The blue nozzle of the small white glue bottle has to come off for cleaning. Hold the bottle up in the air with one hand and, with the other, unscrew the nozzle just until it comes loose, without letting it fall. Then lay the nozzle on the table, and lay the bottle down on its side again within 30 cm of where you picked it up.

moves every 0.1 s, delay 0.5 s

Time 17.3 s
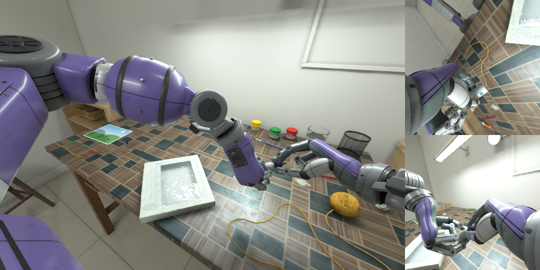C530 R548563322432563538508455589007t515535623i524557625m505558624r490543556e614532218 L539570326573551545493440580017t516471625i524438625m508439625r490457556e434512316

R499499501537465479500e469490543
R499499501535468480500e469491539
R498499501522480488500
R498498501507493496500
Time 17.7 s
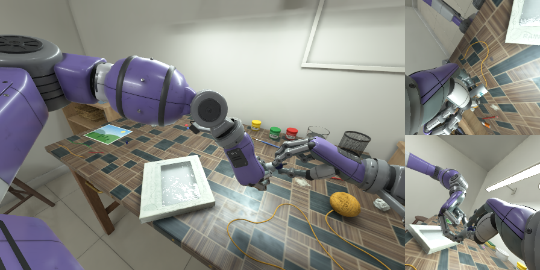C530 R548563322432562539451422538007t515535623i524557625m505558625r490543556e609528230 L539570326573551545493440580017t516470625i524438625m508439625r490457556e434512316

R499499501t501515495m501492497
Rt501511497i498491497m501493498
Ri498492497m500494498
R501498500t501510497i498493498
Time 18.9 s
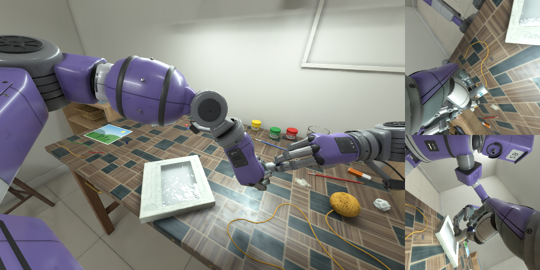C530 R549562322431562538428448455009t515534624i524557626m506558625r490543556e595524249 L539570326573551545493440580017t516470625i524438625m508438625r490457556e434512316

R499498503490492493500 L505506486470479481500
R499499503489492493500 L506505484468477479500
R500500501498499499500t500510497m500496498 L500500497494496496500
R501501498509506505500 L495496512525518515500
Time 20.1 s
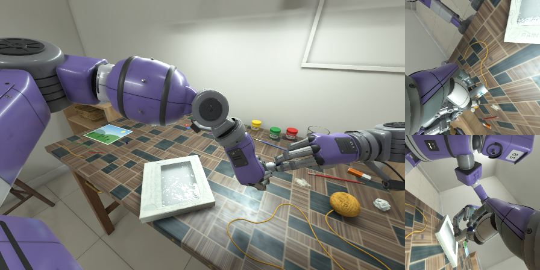C530 R549562322431559542428448455009t515533624i524557625m506557624r490543556e597524247 L540569327574551544502433574017t517471624i524438625m508439624r490457556e436510316

R500497502485490490500 L506510478456469472500
R499498503488491492500t500508498m500496499 L506506482463474477500
R500500501498498499500t500509498i498495499m500496498 L500501497492495495500
R501502498509507506500t500510497m500495497 L495496512524518515500
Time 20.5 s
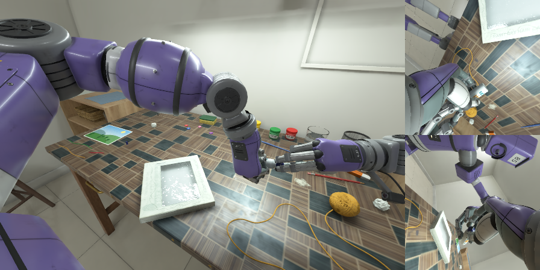C530 R549562322431555546428448455009t515533624i524557625m506557624r490543556e598524245 L540568329573551545514425564017t517470624i524438625m508439624r490457556e439509317

R503501496514511509500t500511496 L496491517539528524500
R501502497515511509500i499494498 L497487519542530526500
R499502498515511509500t500511497 L500484518543531527500
R500502497513509508500 L503484514537526524500
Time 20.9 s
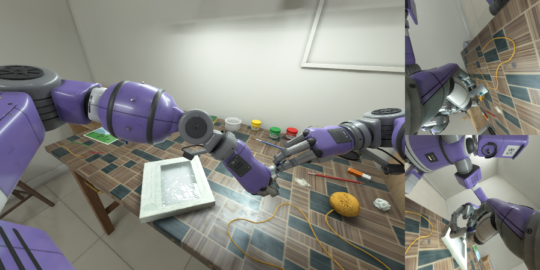C530 R549562322434572522428448454009t515533624i524557625m506558625r490543556e587524256 L542572321573551546459478589017t517471624i524438625m508439624r490457556e427522317

R501500499503501502500t500509498m500497500 L501496502507504505500
R500499502491494495500t500507498i499496498m500498500 L497511491475481485500
R498499505485490491500 L497516486460471475500
R499498503485489490500t500508497i499495498 L501514481457469473500
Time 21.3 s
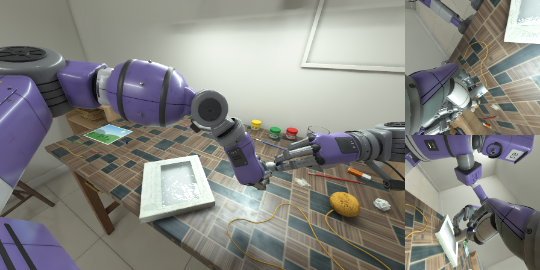C530 R549562322431559542428448455009t515534624i524557626m506558624r490543556e597524247 L539569327574551544502432574017t517471624i524438625m508439624r490457556e436513317

R500497502486489490500t500508498i499496499 L506509479458470473500
R500498503487491492500 L507505481463474476500
R499500502497499499500 L500501497493495495500
R500502498509507505500t500510497i498494498m500495498 L495497512525518515500
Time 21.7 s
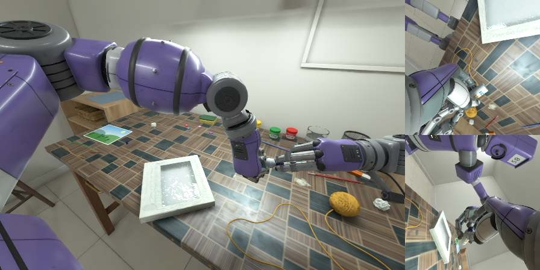C530 R549562322431552550428448454009t515533624i524557625m506558624r490543556e599525245 L540567330573552544522421557017t517470624i524438625m508439624r490457556e439509317

R502502495514510508500 L496491517539528524500
R501502496515510509500t501511497m500494498e525499473 L497487519542530527500
R500502498515511510500m500495498 L500484518542530527500
R500502498513509508500 L503484514537526523500t500471489i498511496m497515493
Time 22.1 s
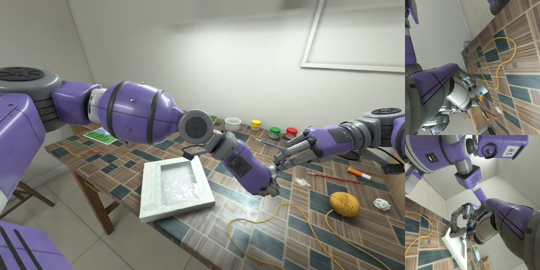C530 R549562322433570525428448454009t515533624i524557625m506559625r490543556e587525257 L541572322573551546463473589017t517471624i524438625m508439624r490457556e427523317

R501501499503502501500t500510497m500496499 L502495502508505505500
R500499502491494494500t500508498i499496499m500498500 L498510491476482485500
R497498505485489491500t500508497 L497516485460471475500
R498498504484489491500t500510497i499495498m500496498 L501513482457469473500
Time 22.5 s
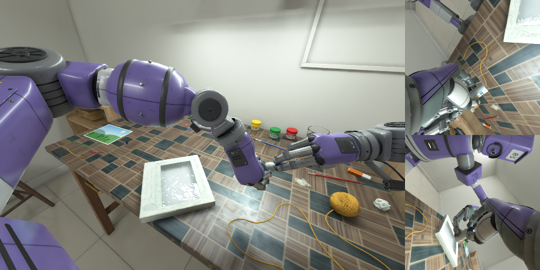C530 R549562322431559542428448455009t515533624i523557625m506558625r490543556e597524247 L539569327574551544503432573017t517471624i524438625m508439624r490457556e436513317

R500498503485489490500t500511497i499494498m500495498 L506509479457470473500
R499498503487490491500m500494497 L507505481464474476500
R499500501497498498500i499494498 L501501497493495495500
R500502498508507505500t501511496 L495496512525519516500
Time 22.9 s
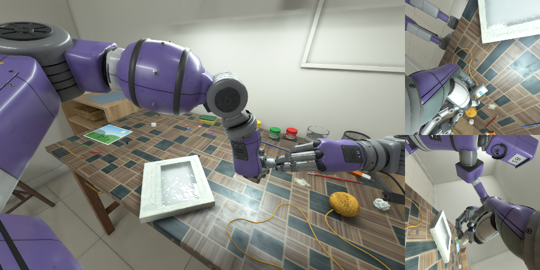C530 R549562322431555547428448455009t515533624i523557625m506558625r490543556e599524245 L540568329573551545514424564017t517470624i524438625m507439624r490457556e439510317

R502502496514510509500 L496491517540530525500
R501502497515510509500 L497487519543531527500
R500503498514510509500 L500484518543531527500
R500502497514510509500 L503482516541529526500
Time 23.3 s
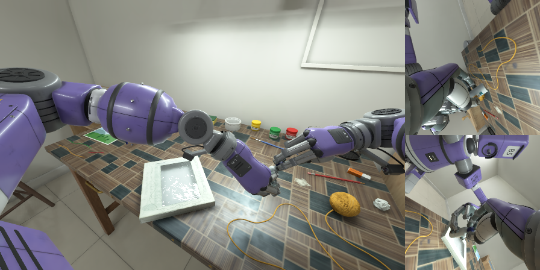C530 R549562322434572523428448454009t515533624i523557625m506559626r490543556e587524256 L542573321573551546458480588017t516471624i524438625m507439624r490457556e427523317

R500502498509506505500 L503487509526518516500
R499501500503502502500t500509497i499495498m500497499 L501494504511507507500
Rt500508498i499496498m500498500
hold
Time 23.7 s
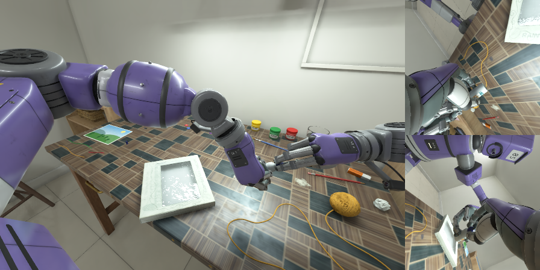C530 R549562322431559542428448455009t515533624i523557625m506558625r490543556e597524247 L540570327574551544502433574017t517471624i524438625m507439624r490457556e436514317

R501500499499499499500 L500500498497498498500
R500499500493496496500 L498507493482487489500
R500498502488492492500 L497514488466476479500
R499498504485489490500 L498515484459471474500
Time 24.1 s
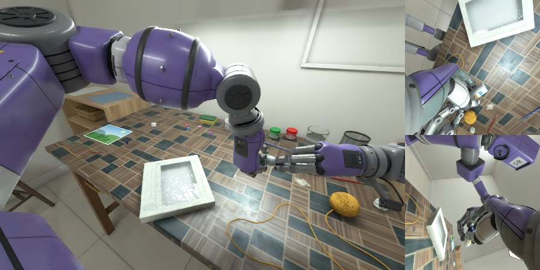C530 R549562322431546556428448454009t515533624i523557625m506557624r490543556e602527241 L540565331574552544536415539017t516470624i524438625m507439625r490457556e445504316

R499498504485489491500t501510497i499495498m500496498 L501512481458470473500
R500499503485489491500t501511497m500495498 L506509480458470473500
R499499503487491491500i499494499 L507506482464474477500
R499501501497498498500 L501501497494496496500
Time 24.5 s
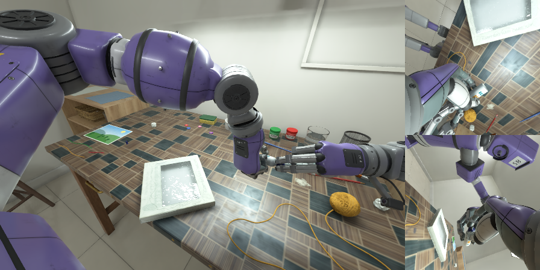C530 R549562321431548554428448454009t515533624i523557625m506558624r490543556e601526242 L540565331573552544533416544017t516470624i524438625m507439625r490457556e443506316

R500502498508506505500m500494497 L495495512525519515500
R502502496514510509500 L496490518540530524500
R500502497515511509500e526499473 L497486520544532527500
R499503497515511509500 L500483519544531528500
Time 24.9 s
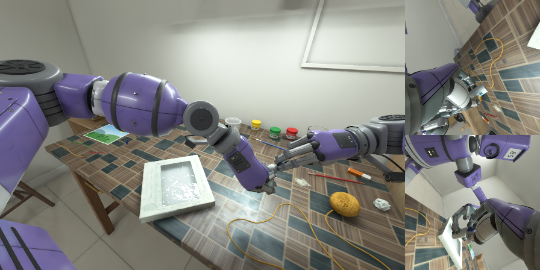C530 R549562322432568528428447454009t515533624i523557625m506558625r490543556e590524254 L541572322573551546468466589017t516470624i524438625m507439625r490457556e429521317

R500503498513510508500 L503483515538527524500
R501501500502502502500t500510497i499495498m500496499 L502495503508505505500
R500499502491493495500t501512496i499494497 L498509492476482485500
R497498505486489491500 L497515485461472476500
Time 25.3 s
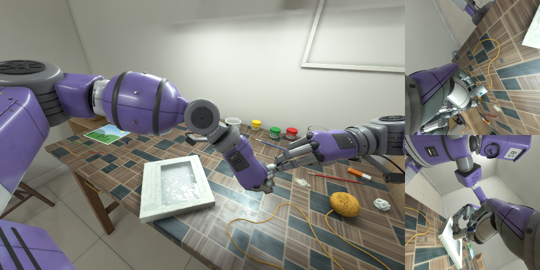C530 R549562322431563536428448454009t515533624i523557626m506558625r490543556e594524250 L540571325574551545486446583017t516470624i524438625m507439625r490457556e432518317

R498498504485489490500i499494498 L501513481459470474500
R500498503484489490500t500511497m499494498 L506509479458470473500
R499499503486490491500 L507505482464474477500
R498500501497498498500 L501501498493495495500
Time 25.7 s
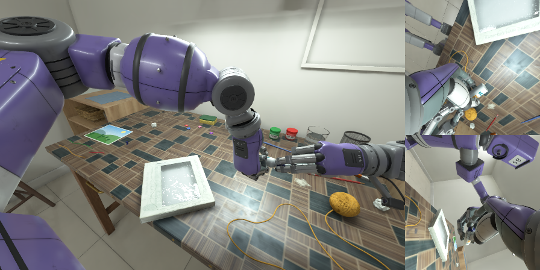C530 R549563322431550552428447455009t515533624i523557626m506558624r490543556e600526243 L540566330573552544526419552017t516470624i524438625m507439625r490457556e442507317

R500502498509506505500 L495496512525519515500
R502502496514510508500 L496490518540530525500
R500502497514511509500 L498486520543531527500
R499502497515511509500 L500483519544531527500
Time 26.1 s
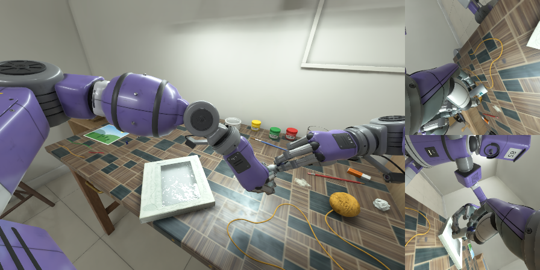C530 R549562322432566532428448455009t515534624i524557625m507559625r490543556e590524254 L540572324573551546476457587017t516470624i524438625m507439625r490457556e429521317

R500503497513509508500e517505479 L503483514538527523500
R500501500502501502500t501507498i499496499m500497499 L501495503508505505500
R499499503490493494500t501508498 L498509492476482486500
R497498505485489490500t501509497i499495498m500496498 L497515486461472476500
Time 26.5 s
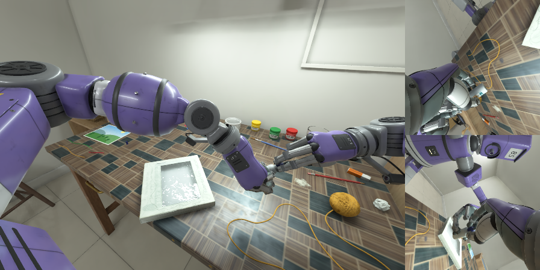C530 R549563322432563536428448454009t515534624i524557625m506558625r490543556e594524250 L540571325573551545487446583017t516470624i524438625m507439625r490457556e432518318

R499498504484489490500t501510497i499494498m500495498 L502513482458470473500
R500498503485489490500t501511497 L506509479458470473500
R499499503487490491500m500494498 L507506482464474477500
R498500501497498498500i498494498m500494497 L501500498494496496500
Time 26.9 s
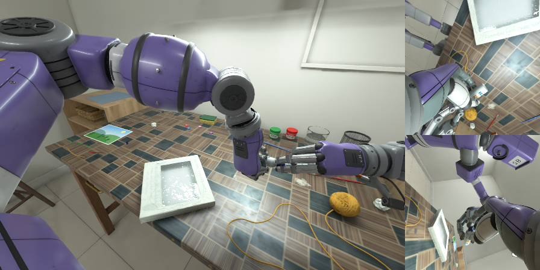C530 R549562322431550552428448455009t515534624i524557626m506558625r490543556e600525243 L540566330573552544526419552017t516470624i524438625m507439625r490457556e441507317

R500501498508506505500 L496495512526519515500
R502501496513510509500 L496490518540530525500
R500503497514511509500 L497487520543531527500
R499503498515511509500 L500483519543531527500
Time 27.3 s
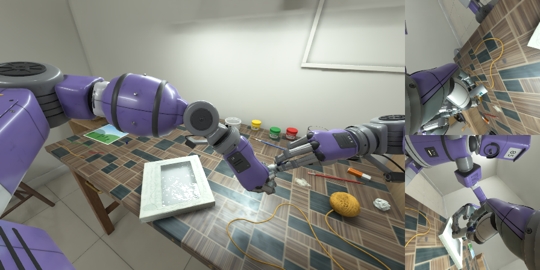C530 R550562322432566532428448455009t515534624i524557626m506559625r490543556e590523254 L541571323573551545475458587017t516470624i524438625m507439625r490457556e428522317

R500502497513509508500 L503482515539527524500t500470489i498511497
R500500499502501502500t500507498i499496498m500497499 L502494503509506506500
R499499502491493495500t501508497i499495498 L498510492477482486500
R497499505486490491500t501510497i499494498m500496499 L497515487462472476500
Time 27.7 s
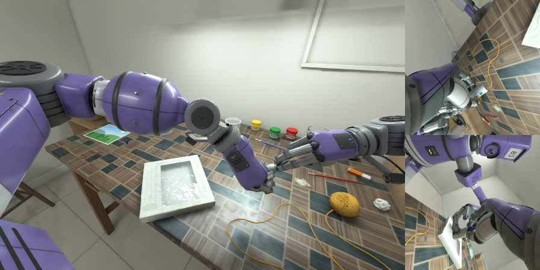C530 R549562322432563536428448455009t515534624i524557626m506558625r490543556e594523250 L540571325573551545487446583017t516470624i524438625m507439625r490457556e432518318

R499498504484489490500t501511497m500495499 L501513482458470473500
R500497503485489490500m500494498 L506509479458470473500
R498499503487490491500 L507506482464474477500
R498501501497498498500 L501501497494496495500
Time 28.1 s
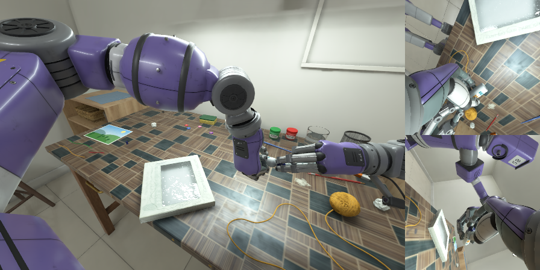C530 R549562322431550552428448455009t515534624i524557626m506558624r490543556e600526243 L540566330573552544526419553017t516470625i524438625m507439625r490457556e441508317

R500502498508506505500 L495495513526520516500
R502501496513510509500 L496490519540529525500
R501502497514511509500 L498486520543531526500
R500503497515511509500e523504475 L501483519544532527500
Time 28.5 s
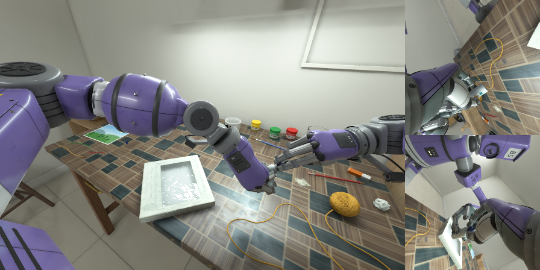C530 R549562322433568529428448454009t515534624i524558626m506559626r490543556e590524253 L541572322573551545469466589017t516470625i524438625m507439625r490457556e429522317

R500503497514510509500t500508497m500495498 L504481515541529526500
R500502498508506505500t500506498i499495498m500496499 L503487509526517516500
Rm500497499 L501494504511507507500
Rt500509497 L499498502
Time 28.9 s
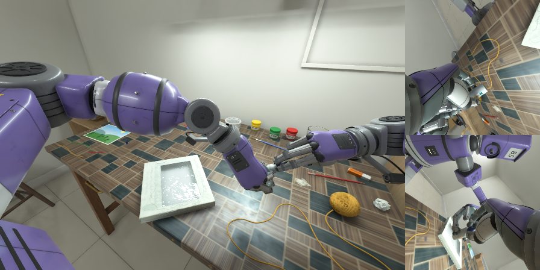C530 R549562322431563536428448455009t515534624i524557626m506559625r490543556e594524250 L540571325573551545487446583017t516470625i524438625m507439625r490457556e432518318

Rt500508498i499496499
hold
L500499500
hold
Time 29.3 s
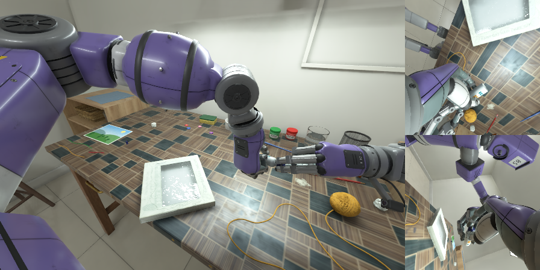C530 R549563321432547556427448455009t516533624i524557626m506558625r490543556e602526241 L540565331573552544535416540017t516470625i524438625m507438625r490457556e445505316

L500499500
hold
L500499500
hold
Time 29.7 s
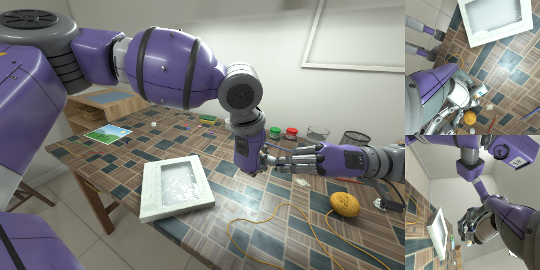C530 R549563321432547556427448455010t515533624i524558626m506558625r490543556e602526240 L541565332573552544538415538017t515470625i524438625m507438625r490457556e446504316

hold
R500499502494495496500 L498508493482487488500
R499498504488491492500 L496516487464474477500
R497498505485489490500t500509497i499495498 L496517484458470474500
R498498504485489491500t500510497i499494498m499496499 L501513480458470473500
R500498504485490491500t501511497m499495498 L506509478458470473500
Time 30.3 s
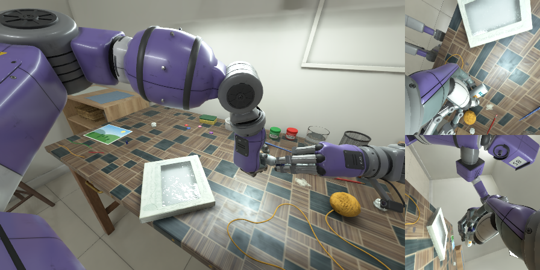C530 R549563321432547556428448455010t515533624i524558626m506558624r490543556e602526240 L541564332573552544538415538017t515470625i524438625m507438625r490457556e446504316

R499499504487491492500i499494498 L507506482464475477500
R499501502497498498500m500494497 L502501497493496495500
R500502499509506505500 L496496512526519515500
R502502496514510509500 L496490518541530525500
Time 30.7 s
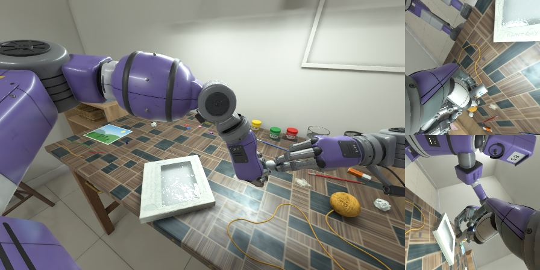C530 R549562322431560540428448454009t515533624i524557626m506558625r490543556e596524248 L540570327573551545498436576017t516470625i524438625m507438625r490457556e435515317

R500502496515511509500 L497486520543532527500
R499503498515511509500 L500483519544531527500
R500503498513509508500 L503483514538526524500
R500501499502502502500t500510497m500497499 L502494503509506506500
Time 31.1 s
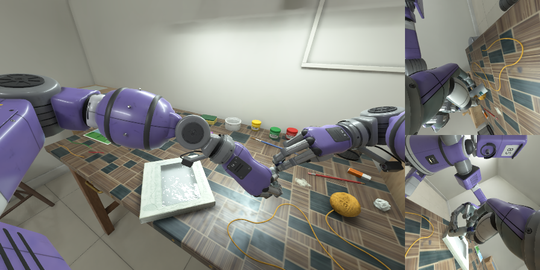C530 R549562322434571523428447455009t515534624i524557625m506559625r490543556e588524256 L541573321573551546460477589017t516470625i524438625m507439625r490457556e427524316

R499499502491494494500t500511496 L498509492476482485500
R497498506485489490500m500496499 L497515486461472475500
R498498505484488490500 L501513482458470473500
R500498503485489490500t500510497 L506509479458470474500
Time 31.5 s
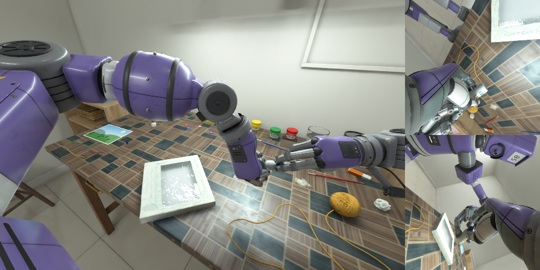C530 R549562322431554548428448455008t516534624i524557626m506558624r490543556e599525244 L540568329574551544516423562017t517470625i524438625m507439625r490457556e439511317

R499499503487491492500 L507505482465475478500
R499500501497498498500 L501500497494496496500
R500502498508506505500 L495496512526519515500
R502502496514510509500e526494475 L496490518541530524500
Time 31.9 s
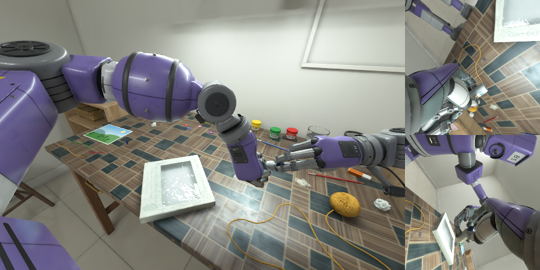C530 R549562322431560541428448455008t516534624i525557626m506559625r490543556e597524247 L540570327573551545498436577017t516470625i524438625m507439625r490457556e435515317

R500502497515511509500e525498474 L498486520543531527500
R499502498515511509500 L500482520544531528500
R500502497512509508500 L503482515538527524500t499471488i498512496
R500501499502501501500 L502495503509506505500
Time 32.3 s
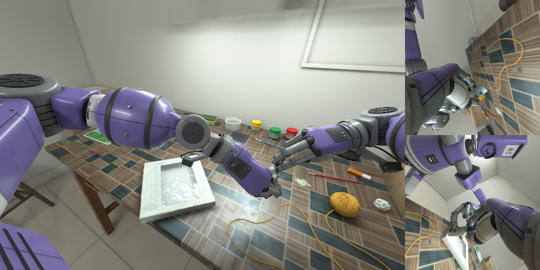C530 R549562322434571524428448454009t515534624i525557626m506559626r490543556e588525255 L541573321573551545461477589017t516470625i524438625m507439625r490457556e427524316

R499499503491493494500t501508498m500496499 L498509492477483485500
R497499505485490491500t501509497i498493497 L497515486461472476500
R498498504484489490500t501510497m500495498 L502513482458470474500
R500498503484489490500 L507509478458470473500
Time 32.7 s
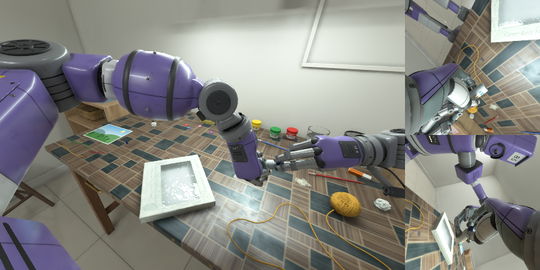C530 R549562322431553549428448455008t515534624i525557626m506558625r490543556e599524244 L540567329574551544517423562017t517470625i524437625m507439625r490457556e439511317

R498499504487490492500 L507505482464474477500
R498501501497498498500 L501501497493495495500
R500502498508506505500 L495496512526519515500
R502501496514510508500 L496490518541530525500
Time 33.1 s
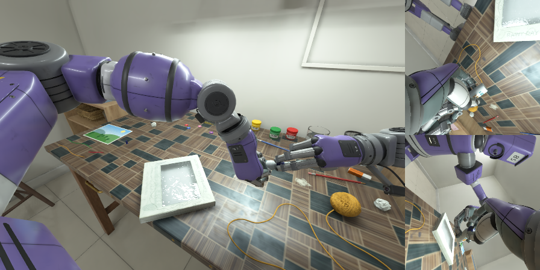C530 R549562322431560541428448455008t516534624i524557625m506558625r490543556e597523247 L540569327573551545499436576017t516470625i524438625m507439625r490457556e435515317

R500502497515511509500 L497486520544532528500
R499502498515510509500 L501482519544531527500
R500503498512509508500 L503482515538527524500
R500501499502502502500 L501495503508505506500
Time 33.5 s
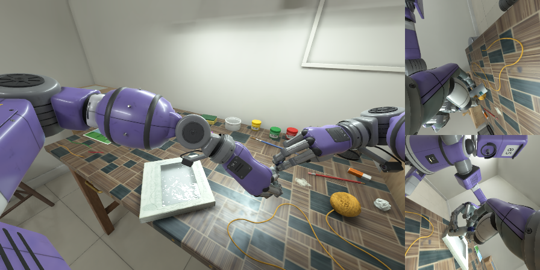C530 R549562322434571524428448455009t515534624i524557625m506559625r490543556e588524255 L541572321573551546461477589017t516470625i524438625m507439625r490457556e427524316

R499499502491493495500 L498509492476482485500
R497498505485489491500 L498514486462472476500
R498498504484489490500 L502513482459471474500
R500498503484489490500 L507510478458470473500
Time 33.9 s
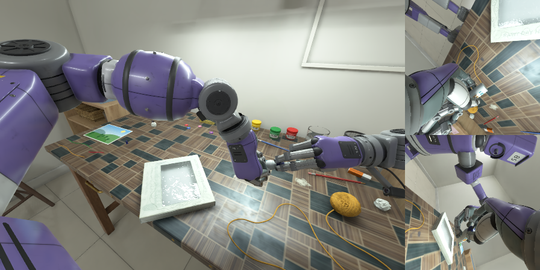C530 R549562322431554549428448454008t516534624i524557625m506558624r490543556e600525244 L540567329574551544517423562017t516470625i524438625m507439625r490457556e439511317

R499499504487490491500 L507506482464474476500
R498500502497498498500 L501500497493496495500
R499502498508506505500 L495495512526519516500
R502502495514510508500e526493476 L496490518541529525500
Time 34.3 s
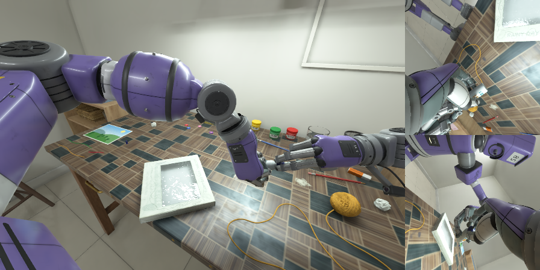C530 R549562322431559541428448455008t516534624i524557625m506558625r490543556e597524247 L540569327573552545499436577017t516470625i524438625m507439625r490457556e435515317

R501502496515511509500e526499473 L498486520543531527500
R499503498514511509500e523507475 L500482520544532527500e537465499
R500503498513509509500 L504481516542530526500e536466496
R500502498508505505500 L504487509526518516500
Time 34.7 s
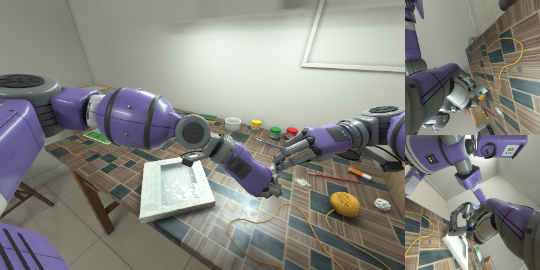C530 R549562322434571524428448455009t516534624i524557625m506559625r490543556e589524255 L541572321573551545461477589017t516470625i524438625m507439625r490457556e427524316

R499501500503502502500 L501493504t498471489m499515493
L499497502503501501500
Rt499509497m500496499
Rt499508498i498494498m500497500 L501499500
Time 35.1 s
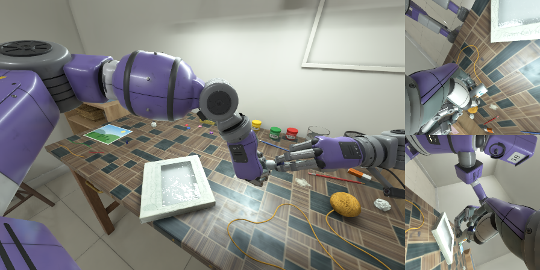C530 R549562322431554549427448455008t516534624i524557625m506558624r490543556e600524244 L540568329574551544518423561017t516470625i524438625m507439625r490457556e439511317

R500500500499499499500 L500501499497498499500
R500499501494496496500t500510497 L498508494482487489500
R500498503488492492500t500511497i499493498m500496499 L497515488466476479500
R498498504485489491500 L498515484460472474500
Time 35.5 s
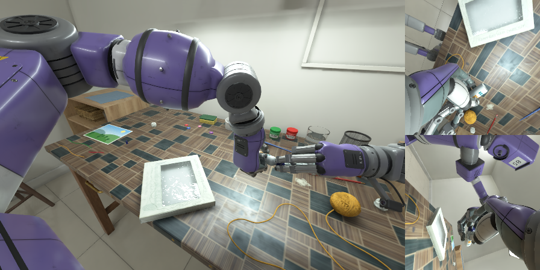C530 R549562322431546556428448455009t516534624i524557625m506558624r490543556e602526241 L540564331574552544537415538017t515470625i524438625m507439625r490457556e445506316

R498497504485489491500m500495498 L502513481459470473500
R499498504485489490500 L506510478457470473500
R499499504487490491500 L507505481464475477500
R499501502497498498500 L501500497494496496500
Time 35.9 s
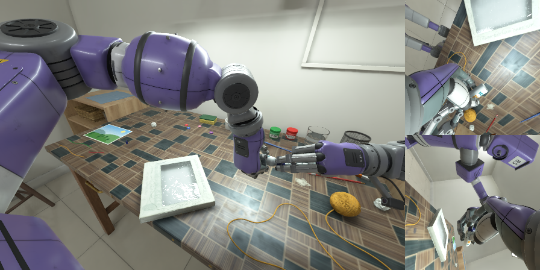C530 R549562322431550552428448455009t515533624i524557625m506558625r490543556e601525242 L540566330573552544527418551017t515470625i524438625m507439625r490457556e442508317

R499502498509507506500 L496496512526520516500
R502502496514510509500 L496490518541530525500
R501502497515511509500 L497486520544532527500
R499502498515511509500 L501483519544531527500
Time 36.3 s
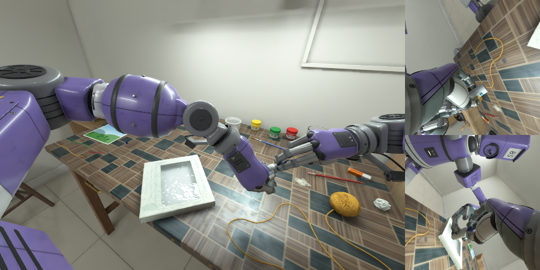C530 R549562322432566531428448455009t515534624i524557625m506559625r490543556e590523254 L540571323573551546475458587017t515470625i524438625m507439625r490457556e428523317

R499502497513509508500 L504482515539527524500
R500501499502501501500 L502495503508505505500
R499499503491493495500 L497510492476483486500t500470488
R497499506486490491500 L497515486462473476500
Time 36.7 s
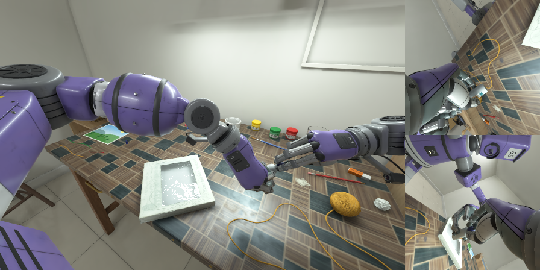C530 R549562322431563536428448455008t515534624i524557626m506558625r490543556e594523250 L540571325574551545487446583017t515471625i524438625m507439625r490457556e431519318

R498498504485489490500 L502513482459470474500
R500497503484489490500 L507508478459470474500
R499499504486490491500 L507505481464475477500
R498501502497498498500 L501501497493496495500
